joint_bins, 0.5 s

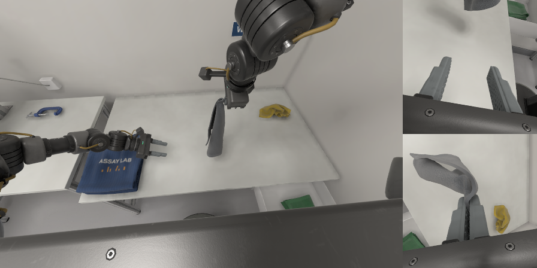R joints 127 16 -111 129 -69 -1 -70, 484 -125 1235, 42 0 -91, 91 0 42, 3. L joints 65 44 -109 88 -12 28 46, 489 145 936, 0 -87 -50, -100 0 0, 49. Torso joints 888. Base. Head -5 55. Camera 122 -6 1572, 57 -5 -82, -9 -100 0

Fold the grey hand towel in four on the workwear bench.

128 128 128 128 128 128 128 1 128 128 128 128 128 128 128 114 128 128 128 128 128 128
